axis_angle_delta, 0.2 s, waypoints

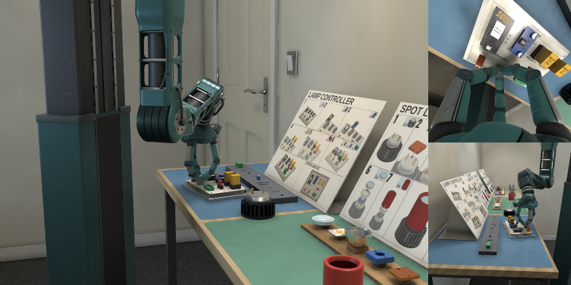R 59 277 46, 2 -3 -100, 68 -73 4, 11, tips 0 -12 150, 12 7 151, -14 8 150. Base. Camera 508 -1041 378, -29 94 -17, 96 29 -1

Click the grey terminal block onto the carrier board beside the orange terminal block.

position: 0.0 -0.2 -0.1; rotation: -0.97 0.24 0.09 0.3; gripper: 0.0; thumb: 0.0 0.8 -0.4; index: -1.2 -0.7 -0.6; middle: 1.2 -0.7 -0.6
base: 0.0 0.0 0.0
